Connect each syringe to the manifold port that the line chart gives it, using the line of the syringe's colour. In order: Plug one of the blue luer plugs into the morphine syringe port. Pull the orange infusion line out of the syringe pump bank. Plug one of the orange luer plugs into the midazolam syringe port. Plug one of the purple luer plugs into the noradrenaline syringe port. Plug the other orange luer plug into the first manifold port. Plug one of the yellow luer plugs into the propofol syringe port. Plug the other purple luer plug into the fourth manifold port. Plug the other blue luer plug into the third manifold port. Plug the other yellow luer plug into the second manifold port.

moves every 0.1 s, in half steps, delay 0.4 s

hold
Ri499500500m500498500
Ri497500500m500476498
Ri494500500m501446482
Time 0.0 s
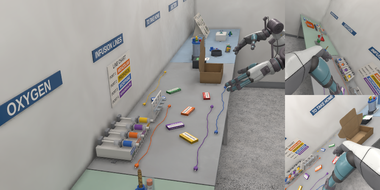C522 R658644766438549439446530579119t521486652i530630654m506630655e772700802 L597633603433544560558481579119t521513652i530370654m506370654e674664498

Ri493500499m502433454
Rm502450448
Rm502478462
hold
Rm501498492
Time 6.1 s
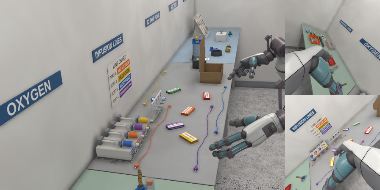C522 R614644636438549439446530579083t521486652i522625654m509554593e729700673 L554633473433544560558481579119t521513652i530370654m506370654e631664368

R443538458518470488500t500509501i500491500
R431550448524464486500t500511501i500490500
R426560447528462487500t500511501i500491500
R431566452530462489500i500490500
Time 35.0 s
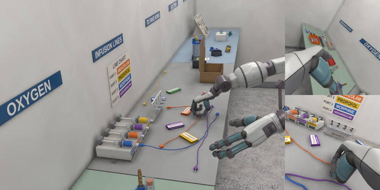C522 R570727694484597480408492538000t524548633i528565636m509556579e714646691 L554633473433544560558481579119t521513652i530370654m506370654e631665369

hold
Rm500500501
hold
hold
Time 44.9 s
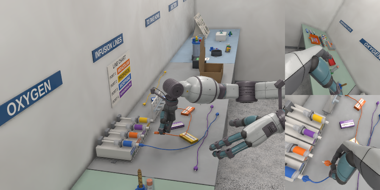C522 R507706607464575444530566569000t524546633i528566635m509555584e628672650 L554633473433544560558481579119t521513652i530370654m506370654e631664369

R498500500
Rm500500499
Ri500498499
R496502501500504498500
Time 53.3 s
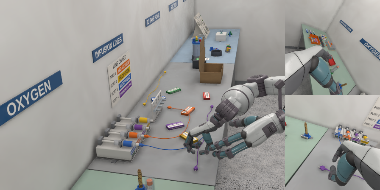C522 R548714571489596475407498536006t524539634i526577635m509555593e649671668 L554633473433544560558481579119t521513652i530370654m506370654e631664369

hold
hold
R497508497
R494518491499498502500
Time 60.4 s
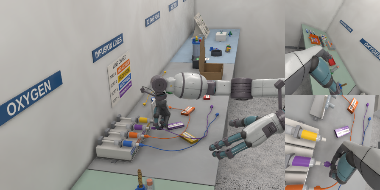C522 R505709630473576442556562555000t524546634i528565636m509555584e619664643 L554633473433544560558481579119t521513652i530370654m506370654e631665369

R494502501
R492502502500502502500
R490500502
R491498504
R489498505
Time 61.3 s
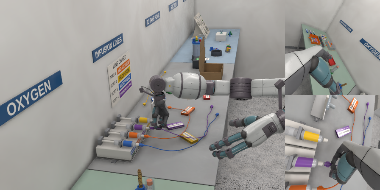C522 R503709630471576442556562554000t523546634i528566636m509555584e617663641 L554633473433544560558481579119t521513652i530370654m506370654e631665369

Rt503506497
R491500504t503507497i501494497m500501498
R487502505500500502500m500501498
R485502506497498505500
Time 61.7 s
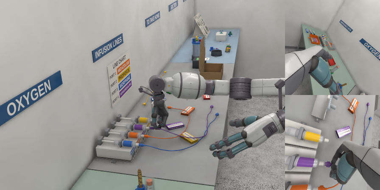C522 R502709630471576442556562554000t522546634i528565636m509555583e617662640 L554633473433544560558481579119t521513652i530370654m506370654e631665369

R483504508490498509500
R482504510483498508500
R482504510479500507500
R485502506477500507500
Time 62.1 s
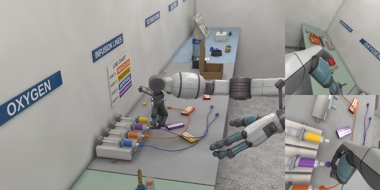C522 R502709631470576442556563554000t520547634i528565636m509556580e616662640 L554633473433544560558481579119t521513652i530370654m506370654e631664369

R485502508476500510500
R484502510478500509500
R484500510481500506500
R487500507489500505500
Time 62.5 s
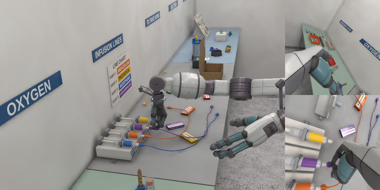C522 R500710632468570436552570549000t518548633i528566636m509556579e616663640 L555633473433544560558481579119t521513652i530370654m506370654e631664369

R495500503
R500500502
R506500501498500500500
R510498498
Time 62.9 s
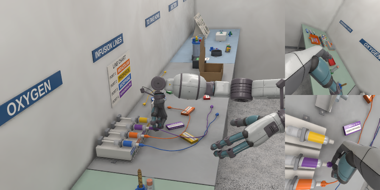C522 R500710631465555424548580535000t517549633i528567636m509556579e617665641 L555633473433544560558482579119t521513652i530370654m506370654e631664369

R510498498
R508498498
hold
hold
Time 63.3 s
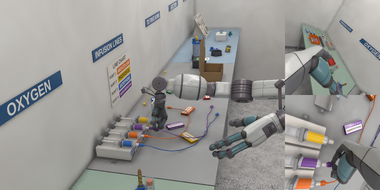C522 R500710631464553423547581534000t519547634i528565636m509556579e620667643 L554633473433544560558481579119t521513652i530370654m506370654e631664369

hold
R502498500
hold
hold
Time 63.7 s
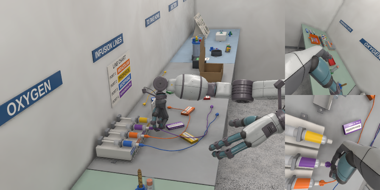C522 R501710631464553423547581534000t523546635i528565636m509556579e621668645 L554633473433544560558481579119t521513652i530370654m506370654e631664369

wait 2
Rt502503497i500500498m500499504
Rt501497498i499508499m500498509
Rt501494499i498512500m500500510
R500500502t501493500i498512501m500500508
Rt500496500i499506500m500500506
Rm500500503
Rm500500502
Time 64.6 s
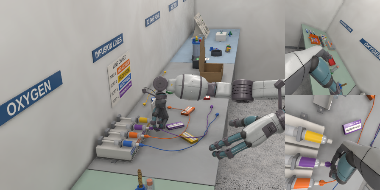C522 R501710631464553423547581534000t524545634i528566635m509555583e621668644 L554633473433544560558481579119t521513652i530370654m506370654e631665369

hold
hold
R505496503
R513492511
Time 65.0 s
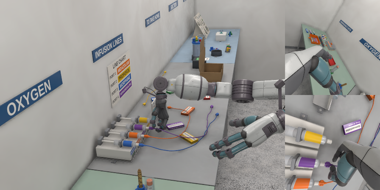C522 R501710631464553423547581534006t524540633i526577635m509554592e621668644 L554633473433544560558481579119t521513652i530370654m506370654e631665369

R525484521
R537474526
R549466517
R566462485
R578460455
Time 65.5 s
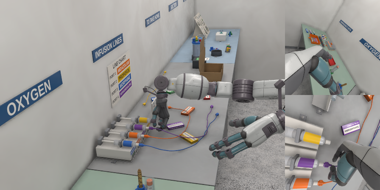C522 R503708632464553423547581534006t524540633i526577635m509554593e622668646 L554633473433544560558481579119t521513652i530370654m506370654e631664369

R580460436
R576462431
R576464429e550498538
R576466429e545488537
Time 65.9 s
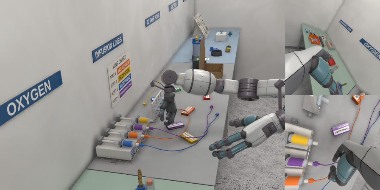C522 R515701632463553424547581534006t524540633i526577635m509554593e633670656 L554633473433544560558481579119t521513652i530370654m506370654e631664369

R576464429e540492530
R576464429
R576462429
R574464429
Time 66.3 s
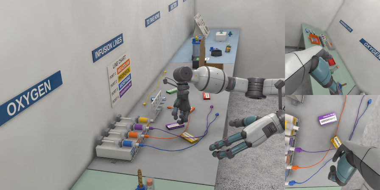C522 R530694620463554424547581534006t524540633i526577635m509554593e646673665 L554633473433544560558481579119t521513652i530370654m506370654e631664368

R574464429
R576464429
R576464429
R571464432
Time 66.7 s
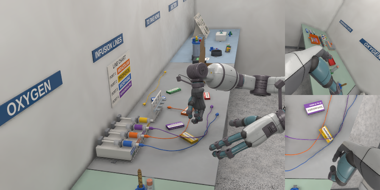C522 R549685603462553424547581534006t524540633i526577635m509554593e655672671 L554633473433544560558481579119t521513652i530370654m506370654e631665369

R562470440
R550476451497498497500
R537482463
R523486476
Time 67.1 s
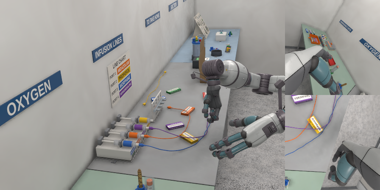C522 R566677587462553424547581534006t524540633i526577635m509554593e659671674 L554633473433544560558481579119t521513652i530370654m506370654e631665369

R510492489
R501498498
hold
hold
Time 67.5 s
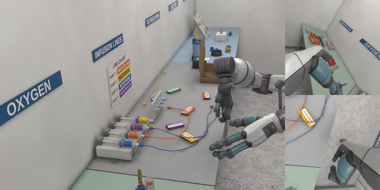C522 R576672578463553424548581534006t524540633i526577635m509554593e659670674 L554633473433544560558481579119t521513652i530370654m506370654e631665369

hold
hold
B500499500
B500496500
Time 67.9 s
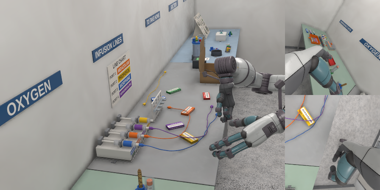C522 R577672577464553423548581534006t524540633i526577635m509554593e659670674 L554633473433544560558481579119t521513652i530370654m506370654e631665369

B501493500
B501490500
B501488500
B500485500
B501482500
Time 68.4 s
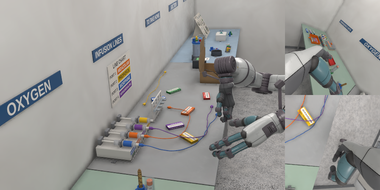C522 R577672578464553423548581534006t524540633i526577635m509554593e659670675 L554633474433544560558481579119t521513652i530370654m506370654e631665369

B501479501
B501477501
B501474500
B501472500
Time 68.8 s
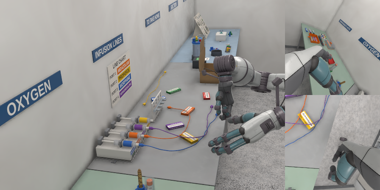C522 R577672584464553423548581534006t524540633i526577635m509554593e659670680 L555633480433544560558481579119t521513652i530370654m506370654e631665374

B501470500
B502469500
B502467500
B502465500
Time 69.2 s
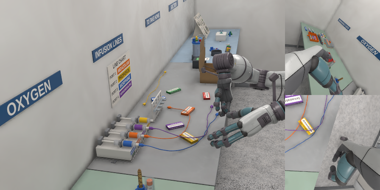C522 R578672594464553423548581534006t524540633i526577635m509554593e660670690 L556633490433544560558481579119t521513652i530370654m506370654e632665384

B502464500
B502463501
B502462501
B502461500
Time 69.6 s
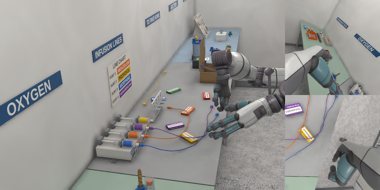C522 R579672606464553423548581534006t524540633i526577635m509554593e661670703 L557633502433544560558481579119t521513652i530370654m506370654e634665398

B501461500
B501461500
B502461500
B502461500
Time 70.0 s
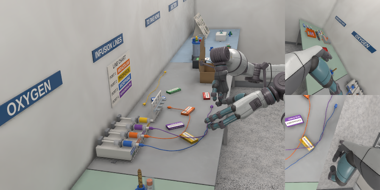C522 R581672622464553423548581534006t524540633i526577635m509554593e663670719 L559633518433544559558481579119t521513652i530370654m506370654e636665414

B502461501
B502462501
B502463500
B502464500
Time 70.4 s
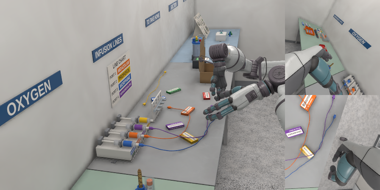C522 R583672639464553423548581534006t524540633i526577635m509554593e664670737 L561633536433544560558481579119t521513652i530370654m506370654e637665431

B502466500
B501468501
B501469500
B501471500
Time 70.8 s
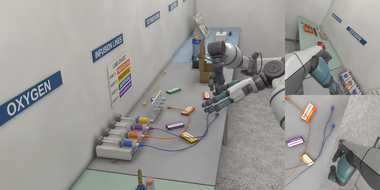C522 R584672658464553423548581534006t524540633i526577635m509554593e666670753 L562633554433544559558481579119t521513652i530370654m506370654e639665448

B502473500
B502475501
B501477500
B501480500
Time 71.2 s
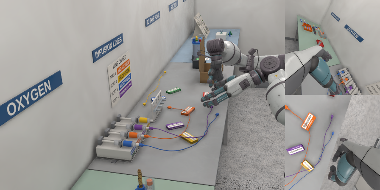C522 R586672672464553423548581534006t524540633i526577635m509554593e667670767 L564633568433544559558481579119t521513652i530370654m506370654e641665462

B501483500
B500486500
B500489500
B500492500
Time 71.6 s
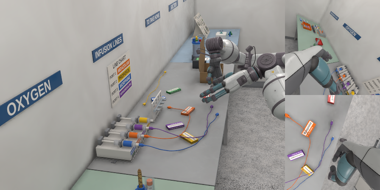C522 R587672683464553423548581534006t524540633i526577635m509554593e668670779 L564633579433544559558481579119t521513652i530370654m506370654e642665473

B501494500
hold
hold
hold
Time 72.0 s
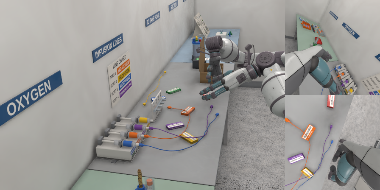C522 R587672688464553423548581534006t524540633i526577635m509554593e669670785 L565633584433544559558481580119t521513652i530370654m506370654e642665480

hold
hold
hold
hold
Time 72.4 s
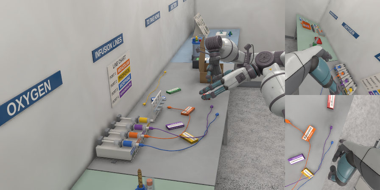C522 R587672689464553423548581534006t524540633i526577635m509554593e669670787 L565633586433544559558481580119t521513652i530370654m506370654e642665481

hold
hold
R494498481504494491500
R487498462508488480500e430480465
